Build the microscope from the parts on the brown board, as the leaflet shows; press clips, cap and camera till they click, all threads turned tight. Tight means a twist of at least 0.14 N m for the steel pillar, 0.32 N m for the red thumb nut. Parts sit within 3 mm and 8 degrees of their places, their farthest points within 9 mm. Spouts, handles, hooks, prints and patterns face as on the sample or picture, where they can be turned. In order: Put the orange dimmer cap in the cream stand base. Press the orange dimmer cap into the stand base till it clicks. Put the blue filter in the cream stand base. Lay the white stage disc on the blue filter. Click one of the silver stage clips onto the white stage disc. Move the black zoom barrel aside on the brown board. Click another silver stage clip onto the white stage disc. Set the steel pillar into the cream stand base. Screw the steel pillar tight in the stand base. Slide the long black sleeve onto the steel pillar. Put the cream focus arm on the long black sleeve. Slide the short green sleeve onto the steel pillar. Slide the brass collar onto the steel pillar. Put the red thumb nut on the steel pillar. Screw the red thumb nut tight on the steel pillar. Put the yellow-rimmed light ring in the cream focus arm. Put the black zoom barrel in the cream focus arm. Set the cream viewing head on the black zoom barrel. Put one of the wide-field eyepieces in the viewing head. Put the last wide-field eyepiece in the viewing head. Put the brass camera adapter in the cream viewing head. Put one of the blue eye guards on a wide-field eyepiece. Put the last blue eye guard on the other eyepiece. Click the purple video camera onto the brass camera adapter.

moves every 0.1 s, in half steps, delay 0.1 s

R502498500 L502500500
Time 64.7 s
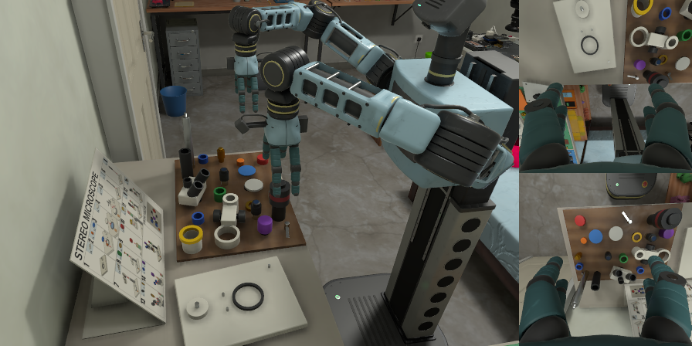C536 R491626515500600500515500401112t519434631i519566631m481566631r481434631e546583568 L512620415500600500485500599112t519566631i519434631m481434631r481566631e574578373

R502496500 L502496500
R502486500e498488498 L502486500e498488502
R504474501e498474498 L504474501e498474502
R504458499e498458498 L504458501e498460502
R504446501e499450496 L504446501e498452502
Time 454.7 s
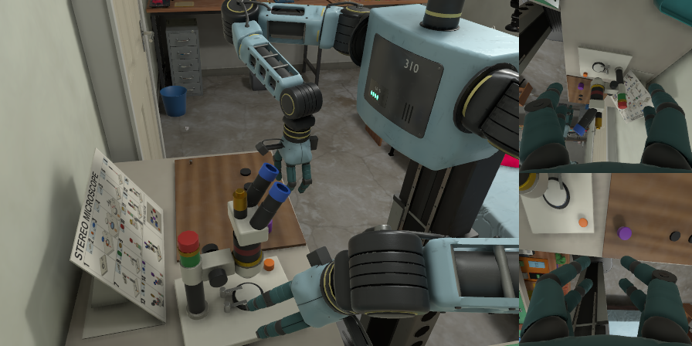C536 R517649440497600505471494595040t519472631i519528631m481528631r481473631e491570506 L516618335475584549411500454112t519566631i519434631m481434631r481566631e606564309

R441612568494516498500e527540570
R450614558494516498500e522538544
R462612545494514498500
R477598528494512498500
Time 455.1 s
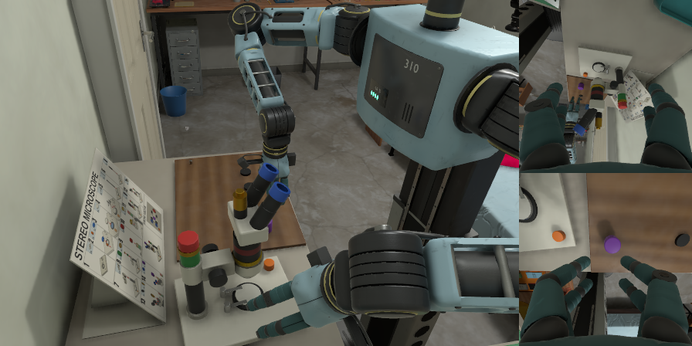C536 R508668451499600502480498598040t519472631i519528631m481528631r481473631e495577515 L516618335475584548411500454112t519566631i519434631m481434631r481566631e606564309

R488578515
R495556507497506501500e505534498
R499540502
R502522501
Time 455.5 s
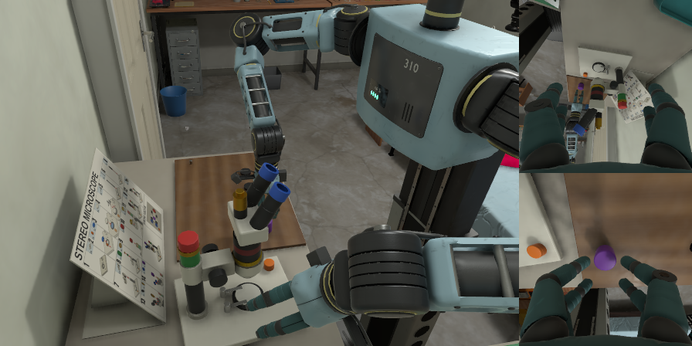C536 R506681453500600500485500599040t519472631i519528631m481528631r481473631e496583515 L516618335475584548411500454112t519566631i519434631m481434631r481566631e606564309

R502510501
hold
hold
hold
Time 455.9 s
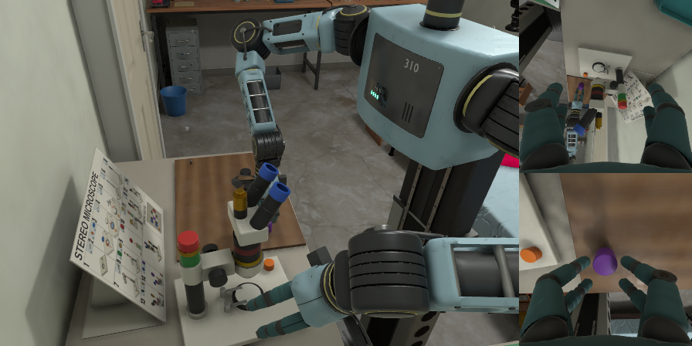C536 R506683453500600500485500599040t519472631i519528631m481528631r481473631e496584515 L516618335475584548411500454112t519566631i519434631m481434631r481566631e606564309

hold
hold
R500500500
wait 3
R502520501
R500540500500498500500
R499548502
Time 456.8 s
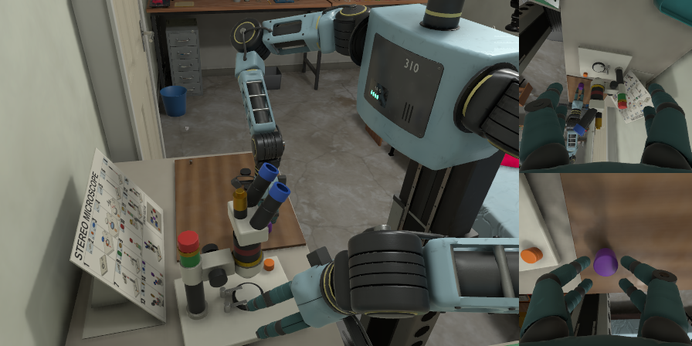C536 R506685453500600500485500599040t519472631i519528631m481528631r481473631e496585513 L516618335475584548411500454112t519566631i519434631m481434631r481566631e606564309

R499542502
R501526503
hold
hold
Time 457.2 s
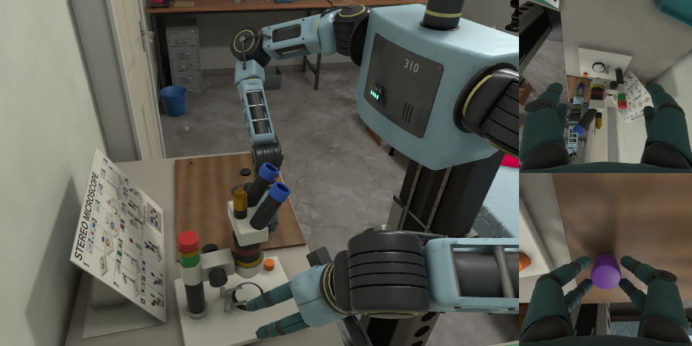C536 R505692453500600500484500599040t519472631i519528631m481528631r481473631e496588511 L516618335475584548411500454112t519566631i519434631m481434631r481566631e606564309

hold
R502502501t500505500i500495500m500495500r500505500
hold
Rt500505500i500495500m500495500r500505500
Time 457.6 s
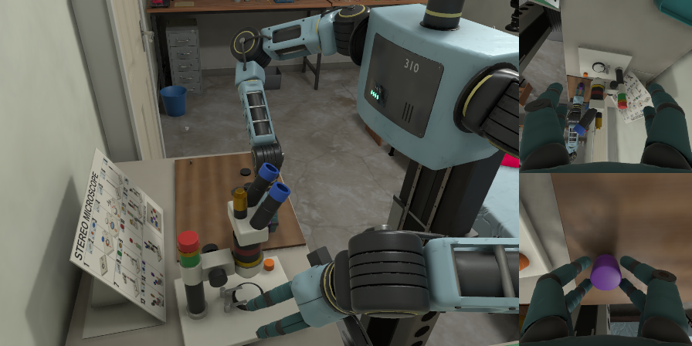C536 R505692453500600500484500599034t519476631i519525631m481525631r481475631e496588511 L516618335475584548411500454112t519566631i519434631m481434631r481566631e606564309

R501500503t500505500i500495500m500495500r500505500
R501500503t500505500i500495500m500495500r500505500
Rt500505500i500495500m500495500r500505500
Rt500505500i500495500m500499500r500501500
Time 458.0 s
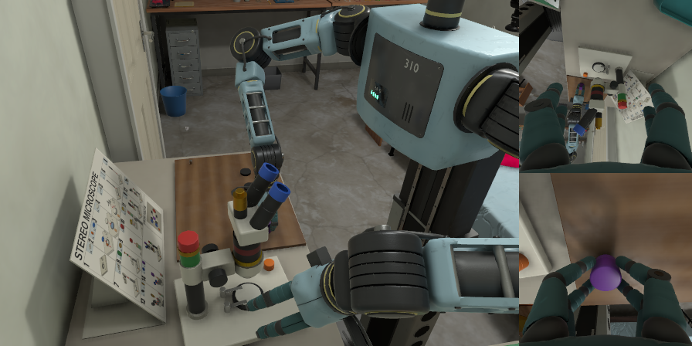C536 R505692453500600500484500599024t519481631i519521631m481521632r481480632e496589511 L516618335475584548411500454112t519566631i519434631m481434631r481566631e606564309

Rt500505498i500491497m500490497r500509497
Rt500515493i500476489m500475489r500525489
Rt500522488i500465480m500464480r500535480
R501492503t500521490i500467482r500534481
R502480501i500467482
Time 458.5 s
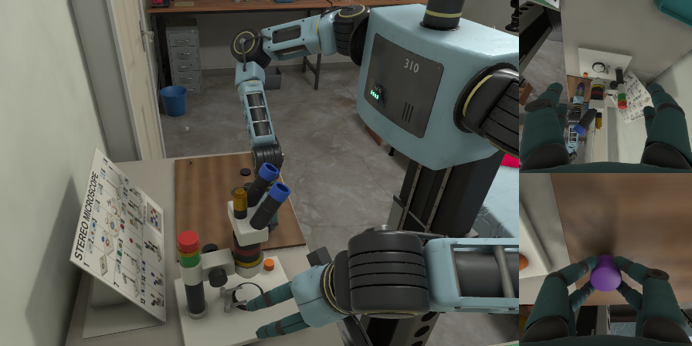C536 R505692453500600500484500599017t520485629i519517630m481518631r481482630e496588511 L516618335475584548411500454112t519566631i519434631m481434631r481566631e606564309

R502458501i500467481m500465480r500534481
R502432501t499520491i500466481
R499404502t498520490i500466480m500464479r500535479e501448532
R500382500t498522489i500464478m500463477r500537477e503438537
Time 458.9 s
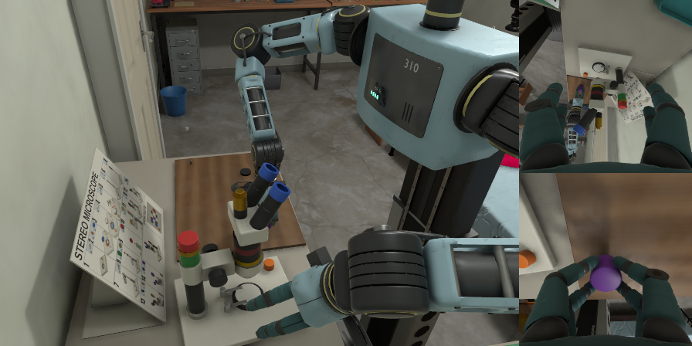C536 R505684453500600500484500599017t520485629i519517630m481518630r481482630e496583515 L516618335475584549411500454112t519566631i519434631m481434631r481566631e606564309

R499368497e506434536
R498360495r500537478e509436533
R492360488e508440529
R487360482e504442517
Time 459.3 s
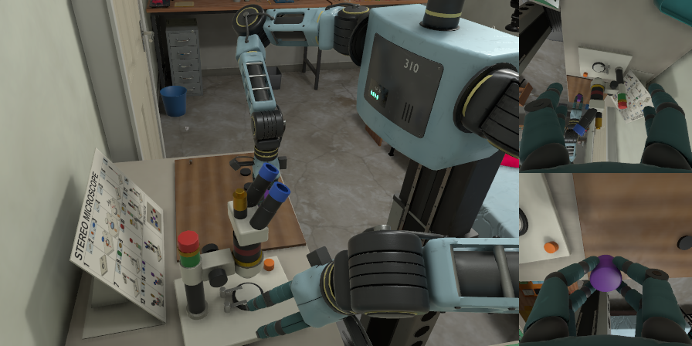C536 R505662452500600500485500599016t519485629i519517630m481518630r481483630e497573521 L516618335475584549411500454112t519566631i519434631m481434631r481566631e606564309

R478364473501500498500e500444500 Le496492500
R469370463e493444485
R456380447
R444392432
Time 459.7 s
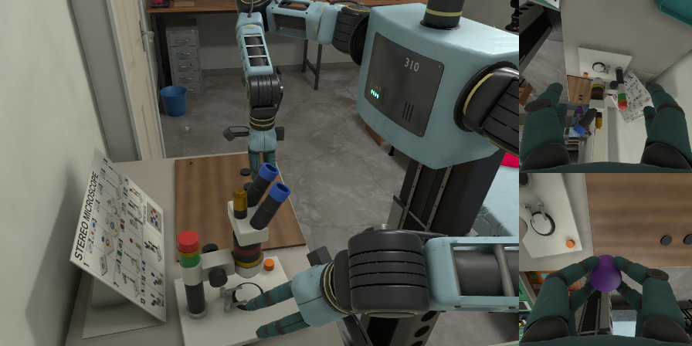C536 R501640447500600500485500599016t519485629i519517630m481518630r481483630e497563520 L516618335475584548411500454112t519566631i519434631m481434631r481566631e606564309

R441404418
R443412406
R452416399
R465416393
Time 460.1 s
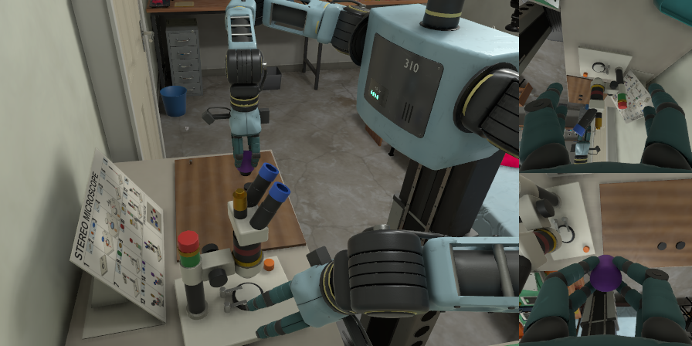C536 R490624433501600501485500599016t519485629i519517630m481518630r481483630e492557507 L516618335475584548411500454112t519566631i519434631m481434631r481566631e606564309

R484418389
R500420387e495462387
R514426388
R522432391
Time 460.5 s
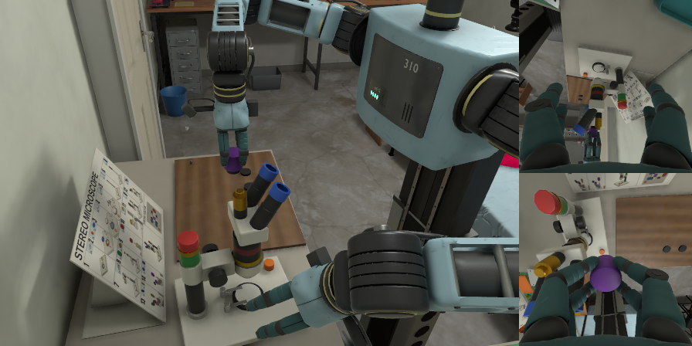C536 R487610414501600501485499599016t519485629i519517630m481518630r481483630e491551488 L516618335475584548411500454112t519566631i519434631m481434631r481566631e606564309

R524448400
R522470419
R517492444
R509512469t499521490i501464478m501462476r501537477
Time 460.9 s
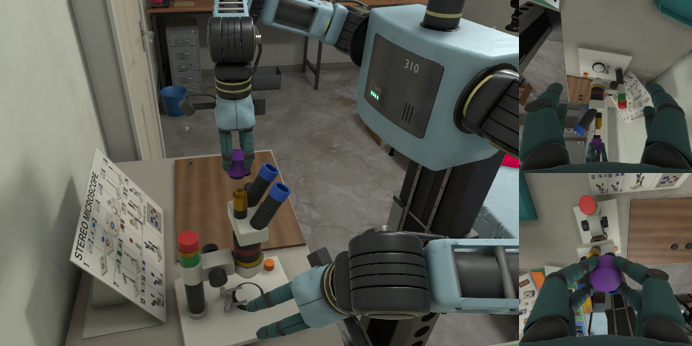C536 R491602397501600501485499599016t519485629i519517630m481518630r481483630e493548473 L516618335475584549411500454112t519566631i519434631m481434631r481566631e606564309

R505518487
hold
hold
R503500503
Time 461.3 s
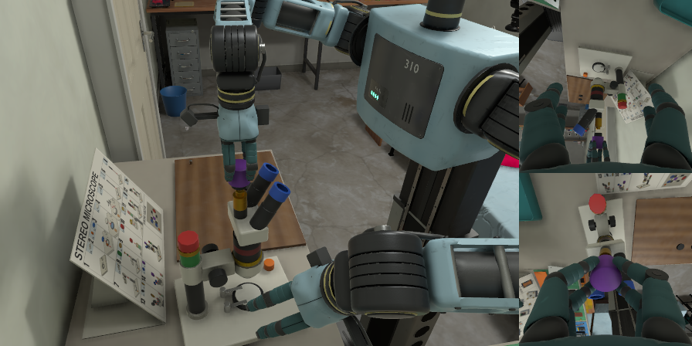C536 R491605394500600500485500599016t520485629i519517630m481518630r481483630e493550471 L516618335475584548411500454112t519566631i519434631m481434631r481566631e606564309

hold
hold
hold
hold
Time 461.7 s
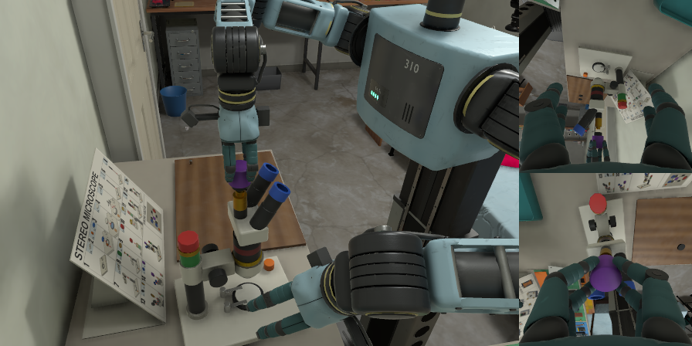C536 R492605394500600500485500599016t520485629i519517630m481518630r481483630e493550471 L516618335475584549411500454112t519566631i519434631m481434631r481566631e606564309

hold
hold
R502498505
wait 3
R500502504
R501506503502500501500
R503510503504500500500
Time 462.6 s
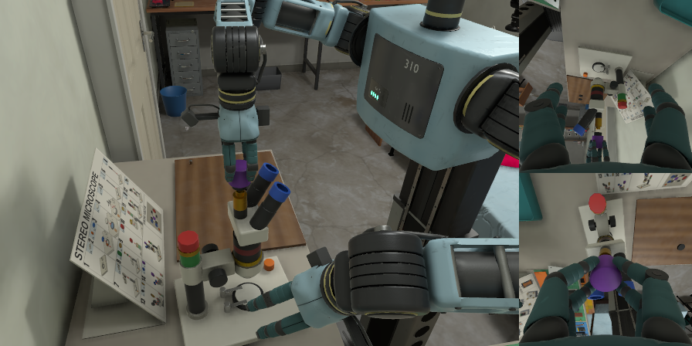C536 R492605395500600500485500599016t520485629i519517630m481518630r481483630e493550471 L516618335475584549411500454112t519566631i519434631m481434631r481566631e606564309

R503512503
R503512503i501464478m501462476r501537477
R501512503i501464478m501462476r501537477
R502512505i501464478m501462476r501537477
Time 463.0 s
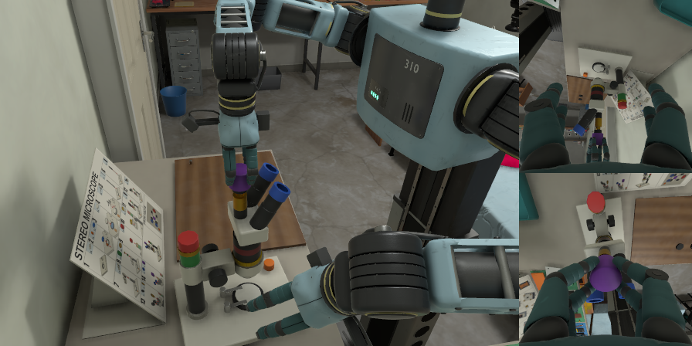C536 R492607394501600502485498599016t520485629i519517630m481518630r481483630e493551470 L516618335475584549411500454112t519566631i519434631m481434631r481566631e606564309

R502512505i501464478m501462476r501537477
R502512505i501464478m501462476r501537477
R501512503t498520491i501464478m501462476r501537477
R501512503i501464478m501462476r501537477
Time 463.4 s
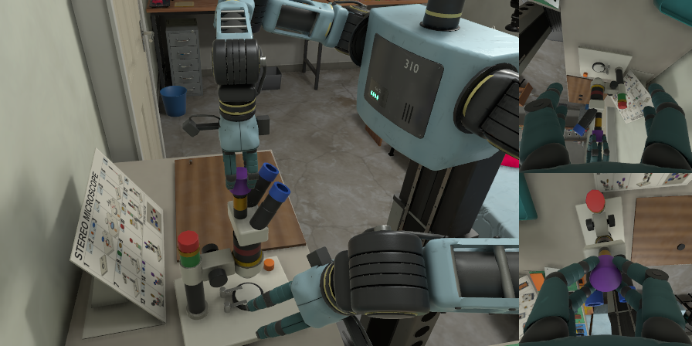C536 R492610395501600502485498599016t520485629i519517630m481518630r481483630e493551470 L516618335475584549411500454112t519566631i519434631m481434631r481566631e606564309

R501512503i502464478m501462476r502537477
R501516503i502464478m502462476r502537477
Ri502464478m502462476r502537477
R501498503i502464478m502463476r502537477
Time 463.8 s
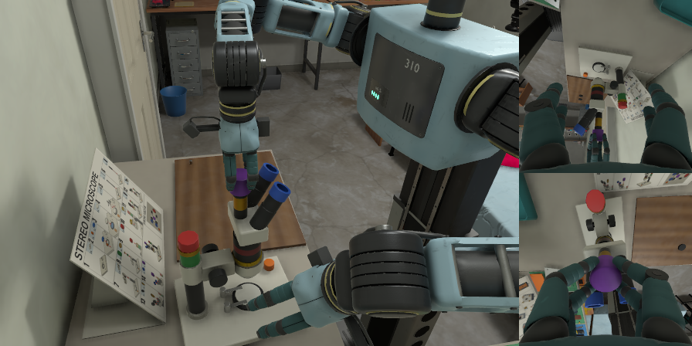C536 R492610395500600502485498599016t519484629i519517630m481518630r481483630e493552470 L516618335475584548411500454112t519566631i519434631m481434631r481566631e606564309

Rt499522489m500463478r500536478
hold
hold
hold
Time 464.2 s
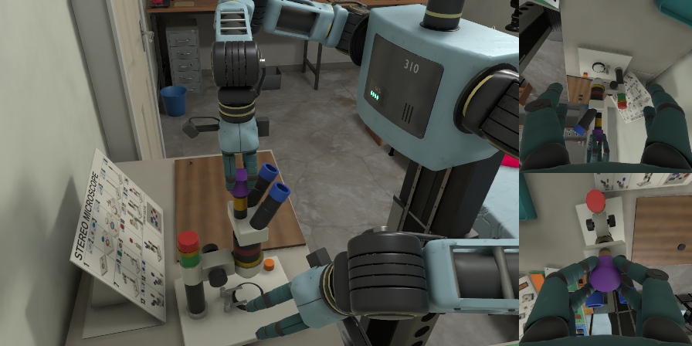C536 R492610394501600502485498599016t520485629i519517630m481518630r481483630e493552470 L516618335475584549411500454112t519566631i519434631m481434631r481566631e606564309

hold
Rt499515494i500475488m500474488r500526488
Rt500504499i500494498m500494498r500506498
Rt500498500i500501500m500501500r500498500
Rt500497500i500503500m500503500r500497500
R500498504t499493500i500506500m500506500r500494500
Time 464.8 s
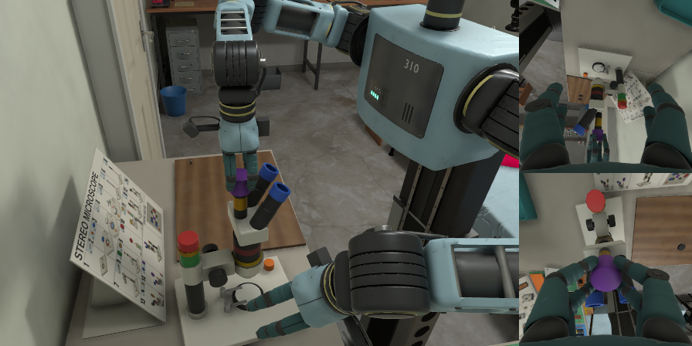C536 R492610394501600502485498599021t520483630i519519631m481520631r481480631e493552470 L516618335475584549411500454112t519566631i519434631m481434631r481566631e606564309

R500494504t499487501i500512500m500512500r500488500
R501480503t499487501i500513500m500513500r500487500
R503464503t499492501i500508500m500507500r500493500
R503454503t500498500i500503500m500502500
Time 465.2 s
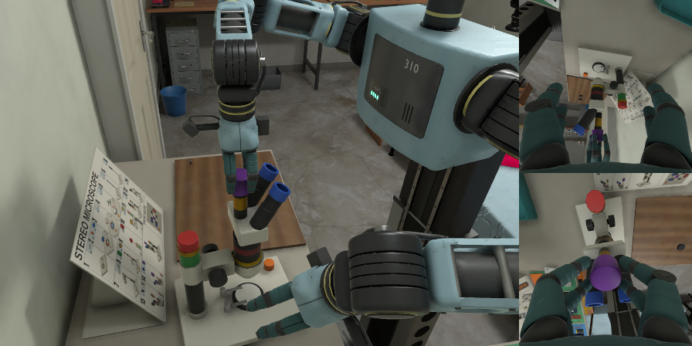C536 R492608395501600502485498599044t519470631i519530631m481531631r481470631e493551470 L516618335475584549411500454112t519566631i519434631m481434631r481566631e606564309

R503454503m500499500
R501468503i500499500
hold
hold
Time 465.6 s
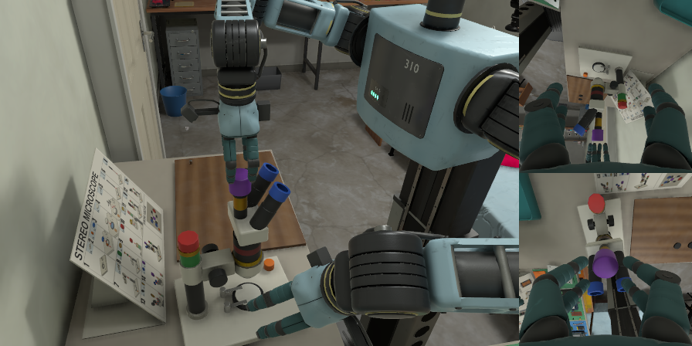C536 R492601394500600502485498599046t519469631i519531631m481531631r481469631e494548470 L516618335475584549411500454112t519566631i519434631m481434631r481566631e606564309

hold
hold
R501480513t500487500i500513500m500512500r500488500
R500462523t500475500i500525500m500524500r500476500
R497454542t500469501i500533501m500533500r500468501
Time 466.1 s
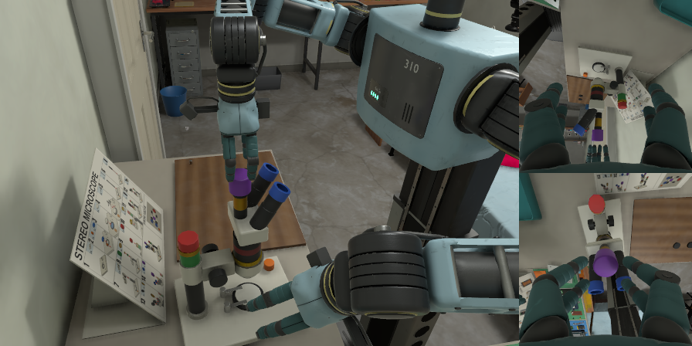C536 R492600395501600502485498599057t519463631i519536631m481536631r481464631e494547472 L516618335475584549411500454112t519566631i519434631m481434631r481566631e606564309

R495460560i500526500r500474500
R494470574t499487499i500515499r500485499
R493480581m500506499
R493488583
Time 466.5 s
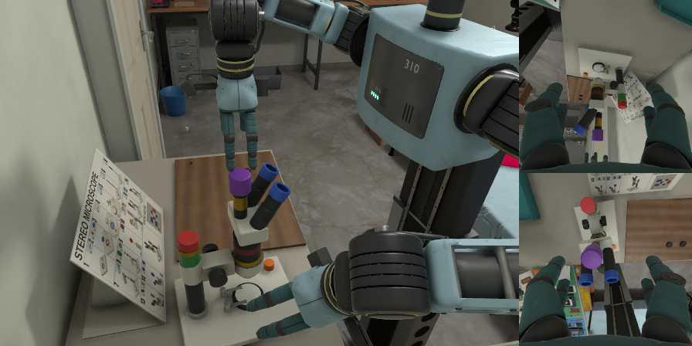C536 R491593404500600502485498599112t519435631i519565631m481565631r481435631e493545482 L516618335475584549411500454112t519566631i519434631m481434631r481566631e606564309

R493494583t500499500
R493498583
R493500583
R493500583e509504574
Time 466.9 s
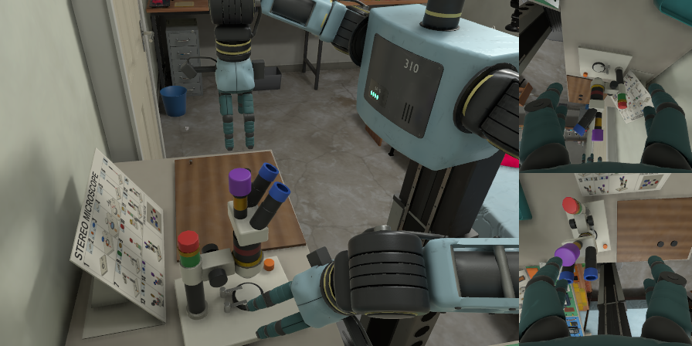C536 R489592418500600502484498599112t518434631i519566631m481566631r481434631e493546495 L516618335475584549411500454112t519566631i519434631m481434631r481566631e606564309

R493500583
R494500574
R494498562
R498498540
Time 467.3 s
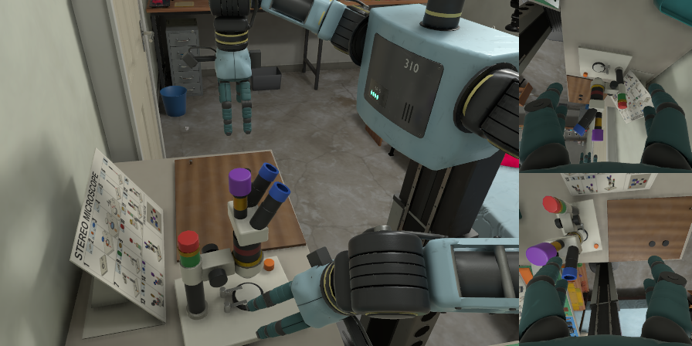C536 R488593431500600502485499599112t518434631i519566631m481566631r481434631e495547507 L516618335475584549411500454112t519566631i519434631m481434631r481566631e606564309

hold
R502500507
R501500503
hold
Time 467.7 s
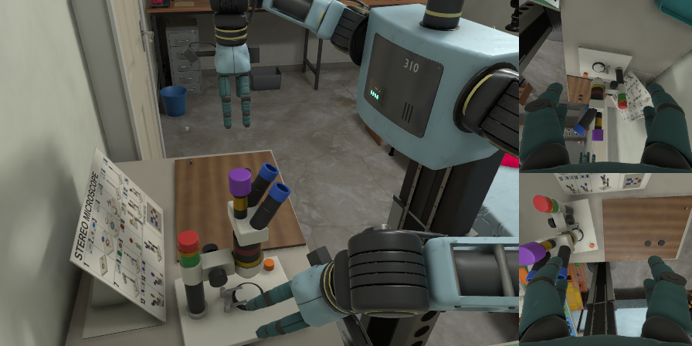C536 R487592434501600502485498599112t518434631i519566631m481566631r481434631e495548509 L516618335475584549411500454112t519566631i519434631m481434631r481566631e606564309

hold
hold
hold
hold
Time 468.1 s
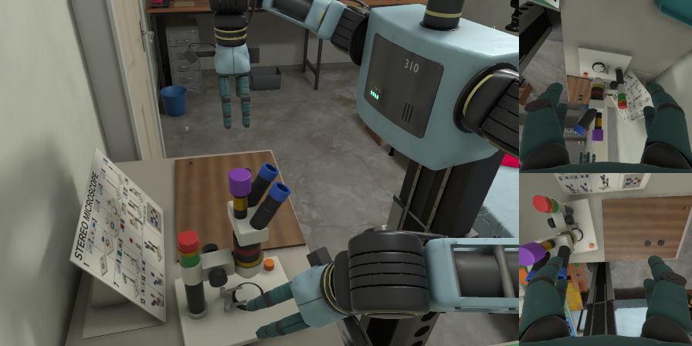C536 R487592434501600502485498599112t518434631i519566631m481566631r481434631e495548509 L516618335475584548411500454112t519566631i519434631m481434631r481566631e606564309

hold
hold
hold
hold
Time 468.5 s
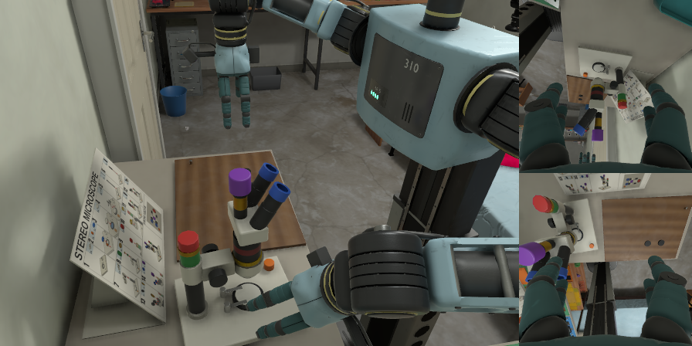C536 R487592434501600502485498599112t518434631i519566631m481566631r481434631e495548509 L516618335475584549411500454112t519566631i519434631m481434631r481566631e606564309

done
